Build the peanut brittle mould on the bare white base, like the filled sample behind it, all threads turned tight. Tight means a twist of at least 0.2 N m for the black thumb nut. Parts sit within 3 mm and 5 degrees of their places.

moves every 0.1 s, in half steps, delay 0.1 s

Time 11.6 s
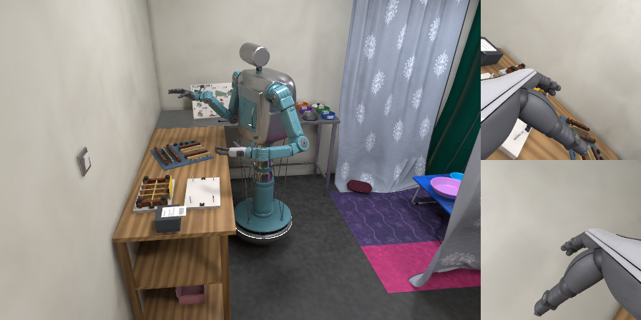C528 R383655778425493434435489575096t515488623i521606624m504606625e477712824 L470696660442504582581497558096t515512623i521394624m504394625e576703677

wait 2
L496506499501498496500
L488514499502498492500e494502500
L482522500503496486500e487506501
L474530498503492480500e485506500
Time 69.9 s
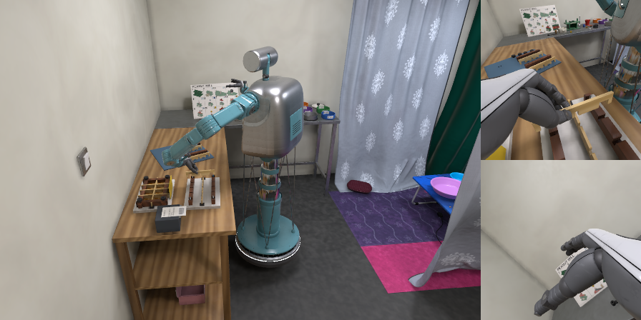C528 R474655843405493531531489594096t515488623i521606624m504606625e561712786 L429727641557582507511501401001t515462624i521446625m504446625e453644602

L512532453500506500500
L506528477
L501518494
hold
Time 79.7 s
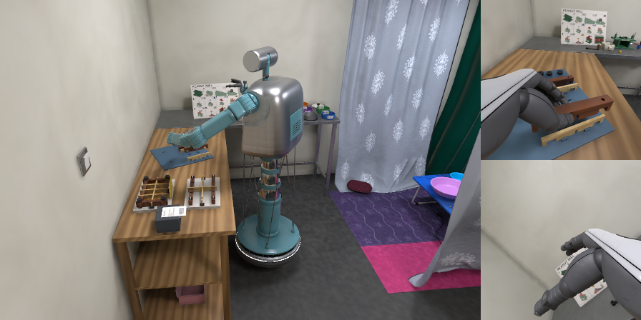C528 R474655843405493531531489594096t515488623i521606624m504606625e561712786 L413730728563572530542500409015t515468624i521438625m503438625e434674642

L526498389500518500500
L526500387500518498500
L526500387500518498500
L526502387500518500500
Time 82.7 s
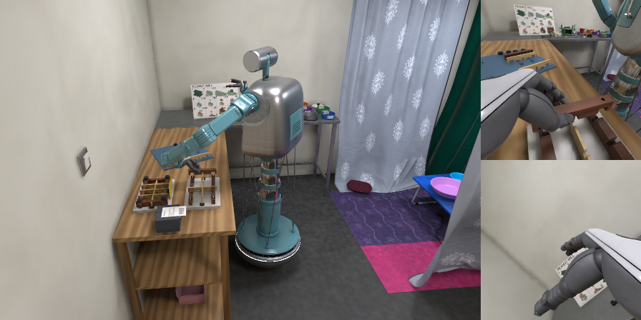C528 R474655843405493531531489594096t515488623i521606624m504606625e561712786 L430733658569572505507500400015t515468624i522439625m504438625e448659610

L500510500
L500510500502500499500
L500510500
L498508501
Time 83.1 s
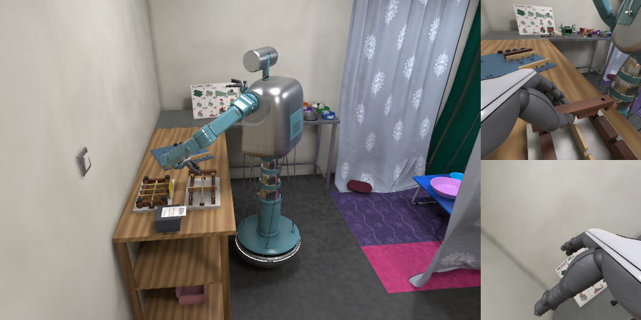C528 R474655843405493531531489594096t515488623i521606624m504606625e561712786 L430734658570571505507501400015t515468624i522439625m504438625e447660610

L500508502500502498500
L500510500
L500510500
L500510500
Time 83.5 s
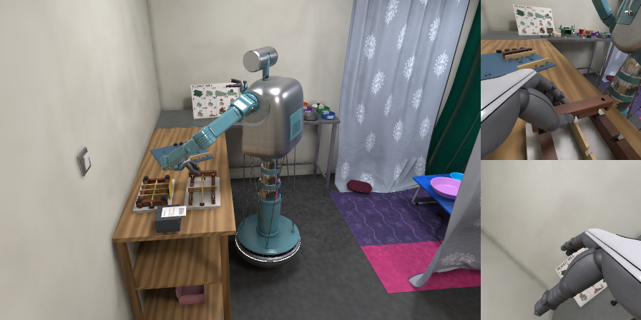C528 R474655843405493531531489594096t515488623i521606624m504606625e561712786 L430736658571571506506502400015t515468624i522439625m504438625e447662612

L500510500
L500510500
L500510500
L500510500
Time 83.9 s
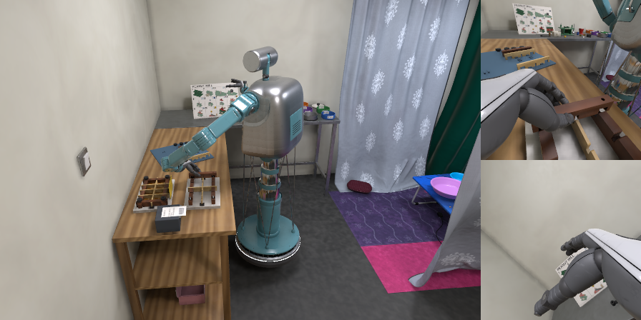C528 R474655843405493531531489594096t515488623i521606624m504606625e561712786 L430738658571571505506502400015t515468624i522439625m504438625e447664613

L498510500
L500510500
L500510500
L500512500
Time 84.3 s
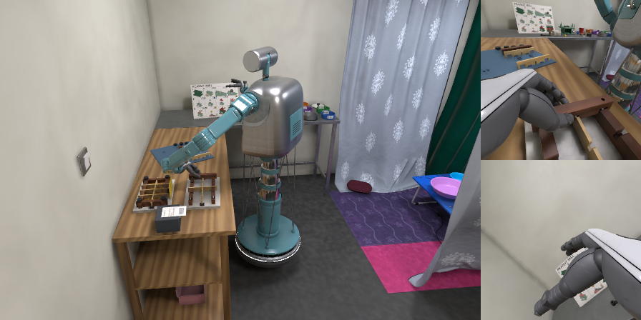C528 R474655843405493531531489594096t515488623i521606624m504606625e561712786 L430741658571571505506502400015t515468624i522439625m504438625e446666614

L500510500
L500510500
L500510500
L500512500
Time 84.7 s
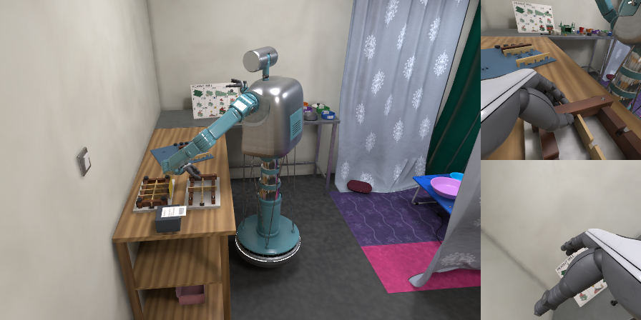C528 R474655843405493531531489594096t515488623i521606624m504606625e561712786 L430743658571571505506502400015t515468624i522439625m504438625e446667615

L500510500
L500508500
hold
hold
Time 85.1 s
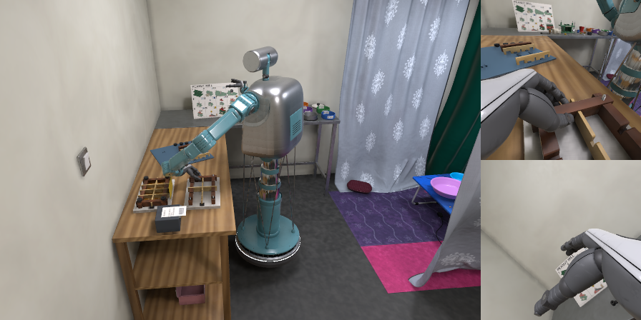C528 R474655843405493531531489594096t515488623i521606624m504606625e561712786 L430745658571571505506502400015t515468624i522439625m504438625e446669616

Lt502486496i499509497m500505498
Lt501495499i500503499m500502499
L500502500t500501500i500499500m500499500
Lt500501500i500499500
Lt500502500i500498500m500498500
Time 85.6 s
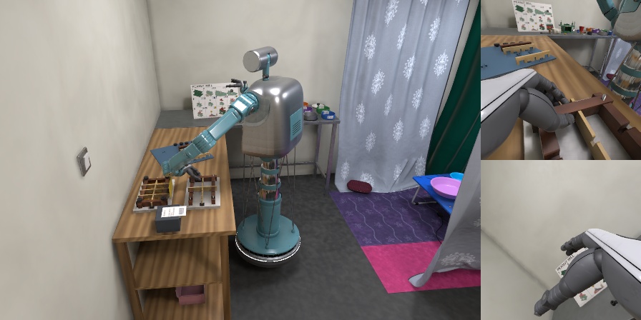C528 R474655843405493531531489594096t515488623i521606624m504606625e561712786 L430745658571571505506502400016t516469625i522438625m504438625e446669616

L500498500t500502500i500498500m500497500
L500488500t500505500i500495500m500495500
L500476500t499504500
L500464500
L500458500
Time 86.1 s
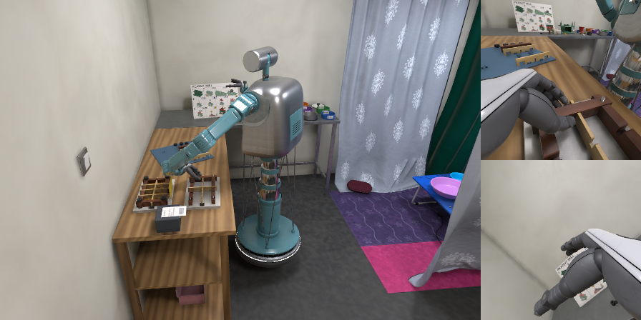C528 R474655843405493531531489594096t515488623i521606624m504606625e561712786 L430743658571571505506501400026t516474625i522433625m504433625e446667615

L498464500
L500474500
L500486500
hold
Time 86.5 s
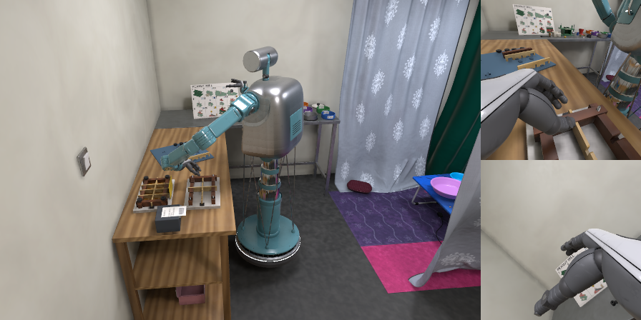C528 R474655843405493531531489594096t515488623i521606624m504606625e561712786 L430736658570571505506501400028t515475625i522432625m504432625e447662612

hold
hold
L496500517500496500500t500493500i500505500m500505500
L491500537500492502500
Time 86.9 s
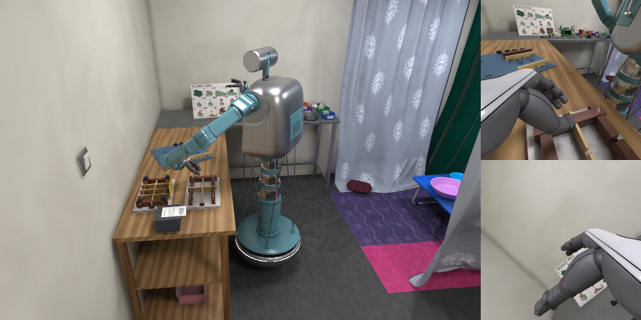C528 R474655843405493531531489594096t515488623i521606624m504606625e561712786 L429735658571571506506501400028t515475625i522432625m504432625e447662611

L487498561500490502500i500505500m500505500
L482496580499486504500t500497499i499501500m500501500
L476494597499482504500t501492498i499505499m500502499
L474494605499480504500t500498499i500502499
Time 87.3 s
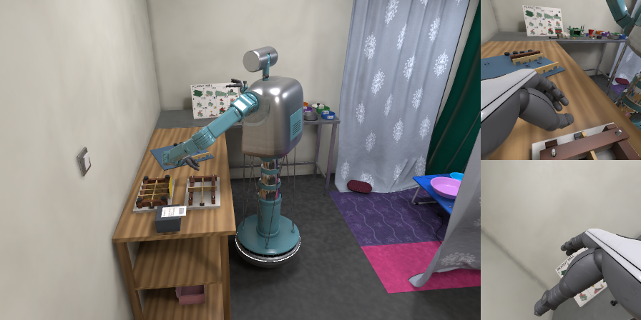C528 R474655843405493531531489594096t515488623i521606624m504606625e561712786 L426735672569572511515501401016t515468624i521437625m504437625e446663613

L473494609499480504500t501492498i500506498m500503499
L473496609499480504500t501489496i500508498m500504499
L473496609499480504500t501486495i499508497m500504498
L473496609499480504500t501490497i500506498m500503499
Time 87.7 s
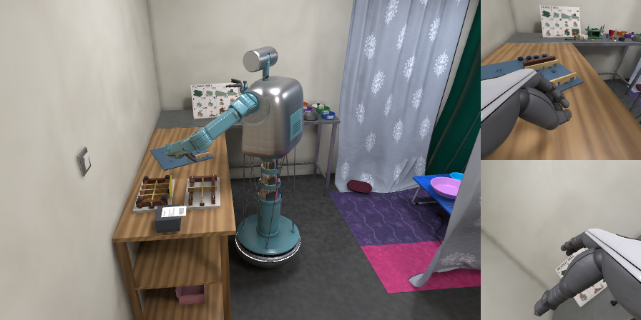C528 R474655843405493531531489594096t515488623i521606624m504606625e561712786 L420734695565574519528500404001t516458621i521444623m504440624e442667620

L473494609499480504500t499511504i500494503m500498502
L473494607499480504500i501494502
L478496597499482504500i500495502
L481496584499484504500
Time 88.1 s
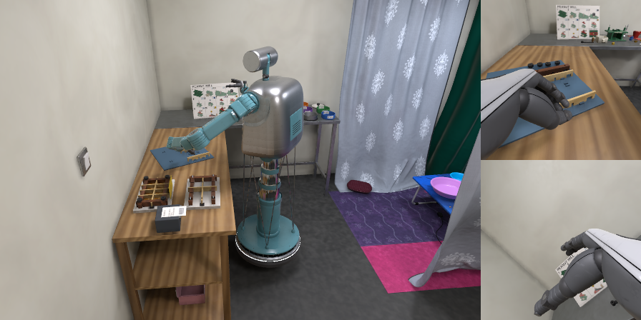C528 R474655843405493531531489594096t515488623i521606624m504606625e561712786 L415733718560575527541500409009t516464624i521440625m504440625e437671630

L485498560499488504500
L490498539500492502500t500501500
L495500519500496502500
hold
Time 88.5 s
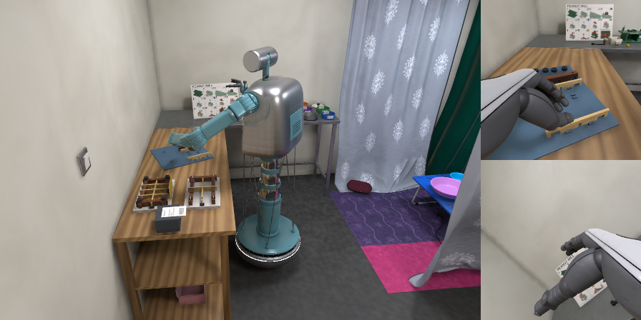C528 R474655843405493531531489594096t515488623i521606624m504606625e561712786 L412732729557576531548500412013t515467625i521439626m504439626e434673638

hold
hold
L507508504
L516520508
L522534512
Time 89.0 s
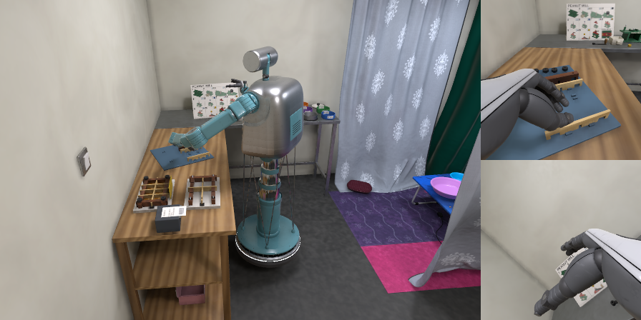C528 R474655843405493531531489594096t515488623i521606624m504606625e561712786 L412733730556577531548500412013t515467625i521439626m504439626e434673638

L522546512
L513552507
L506550501
L500538498
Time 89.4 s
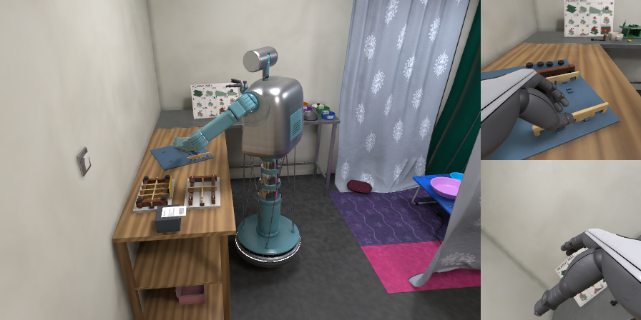C528 R474655843405493531531489594096t515488623i521606624m504606625e561712786 L416741732556577531548500412013t515467625i521439626m504439626e436678641

L500524500
L500512500
hold
hold
